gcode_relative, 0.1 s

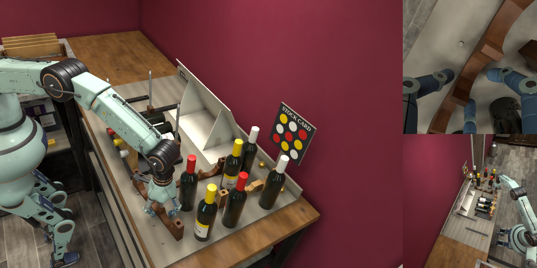R 369 -564 37, 0 0 -100, 99 15 0, 51, tips 0 -33 146, 30 17 146, -29 17 147. Base. Camera 112 -1079 868, 45 61 -65, 85 -51 11

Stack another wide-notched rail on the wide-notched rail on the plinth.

G91 G1 X0.0 Y0.0 Z-2.2 A0.0 B0.0 C0.0 S42.0
M100 (thumb) 0.0 1.5 0.0
M100 (index) -1.1 -0.6 0.0
M100 (middle) 1.4 -0.8 0.0
